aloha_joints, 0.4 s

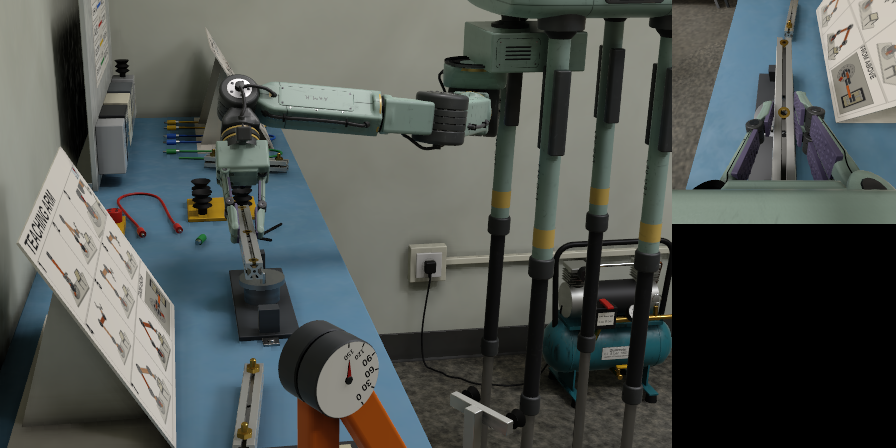R joints -69 99 86 71 133 95 -87, 743 529 973, 0 76 -65, 100 0 1, 25. Torso joints 615. Base. Camera 828 1961 1452, -15 -94 -32, -99 15 1
[-1.209, 1.721, 1.510, 1.233, 2.315, 1.665, -1.521, 0.21, 0.615, 0.000, 0.000, 0.000]

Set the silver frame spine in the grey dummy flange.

[-1.265, 1.715, 1.509, 1.266, 2.317, 1.646, -1.509, 0.11, 0.615, 0.000, 0.000, 0.000]
